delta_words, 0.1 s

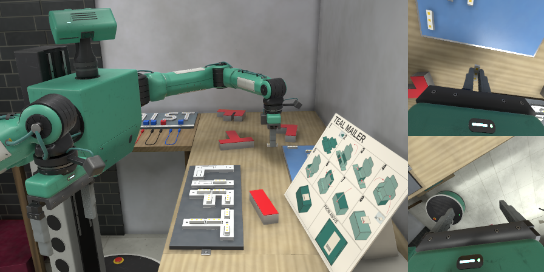R -260 384 603, 0 100 0, -36 0 -93, 110. L 236 526 1361, 1 100 0, -9 1 -100, 11. Base. Camera 606, -1 34 94, 100 4 0

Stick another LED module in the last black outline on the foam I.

R right 0 tipaway 0 L left 44 near 34 tipaway 0 close 4
